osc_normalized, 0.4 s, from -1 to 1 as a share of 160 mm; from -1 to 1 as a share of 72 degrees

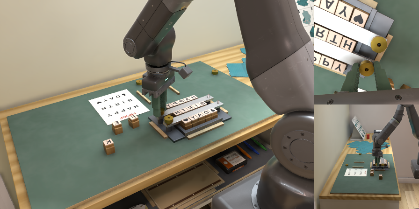R 481 65 67, 0 0 -100, -50 87 0, 25. Base. Camera -143 423 528, 74 -42 -52, -51 -86 -3

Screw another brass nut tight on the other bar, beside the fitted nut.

[0.000, 0.000, -0.006, 0.000, 0.000, -0.003, 0.27, 0.000, 0.000, 0.000]
